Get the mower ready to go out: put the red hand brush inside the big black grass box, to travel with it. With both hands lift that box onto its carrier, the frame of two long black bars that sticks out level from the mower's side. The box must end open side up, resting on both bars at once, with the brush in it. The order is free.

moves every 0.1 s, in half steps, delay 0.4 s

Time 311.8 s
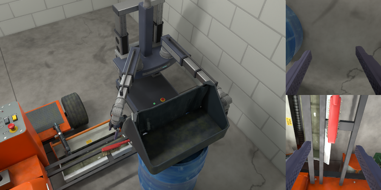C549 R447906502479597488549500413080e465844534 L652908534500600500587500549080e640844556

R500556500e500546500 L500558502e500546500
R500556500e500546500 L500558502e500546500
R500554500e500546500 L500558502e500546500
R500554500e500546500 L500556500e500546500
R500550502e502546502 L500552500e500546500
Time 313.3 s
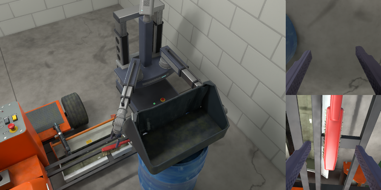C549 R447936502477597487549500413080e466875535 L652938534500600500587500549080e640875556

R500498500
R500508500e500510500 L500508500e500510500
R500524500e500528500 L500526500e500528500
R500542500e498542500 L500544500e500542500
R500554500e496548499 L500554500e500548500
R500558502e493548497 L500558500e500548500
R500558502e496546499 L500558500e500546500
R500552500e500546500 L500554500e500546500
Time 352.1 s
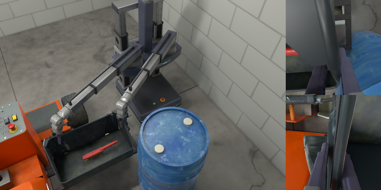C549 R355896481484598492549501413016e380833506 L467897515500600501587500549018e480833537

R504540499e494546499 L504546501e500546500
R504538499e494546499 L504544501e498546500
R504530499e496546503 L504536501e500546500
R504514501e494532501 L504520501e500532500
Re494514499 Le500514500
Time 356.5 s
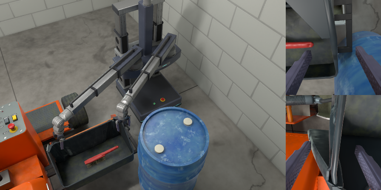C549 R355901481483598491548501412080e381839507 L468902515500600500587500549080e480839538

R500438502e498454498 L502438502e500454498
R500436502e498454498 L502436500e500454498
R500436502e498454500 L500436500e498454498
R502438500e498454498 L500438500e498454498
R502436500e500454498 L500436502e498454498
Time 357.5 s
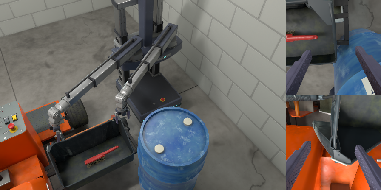C549 R355876481483598491548501412080e381814507 L467877515500600500587500549080e480814538

hold
hold
hold
hold
hold
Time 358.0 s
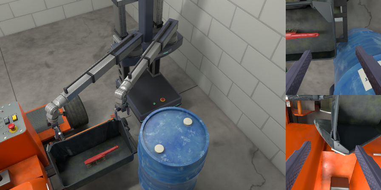C549 R355866481484598492548501412080e380804506 L468867515500600500587500549080e480804538

hold
hold
hold
hold
hold
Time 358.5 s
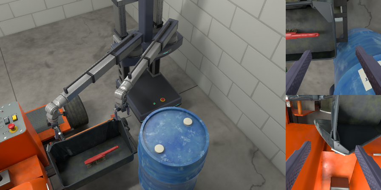C549 R355866481484598492548501412080e380804506 L467867515500600500587500549080e479804538

hold
hold
hold
hold
hold
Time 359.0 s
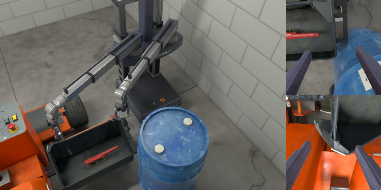C549 R355866481484598492548501412080e380804506 L467867515500600500587500549080e480804538

done
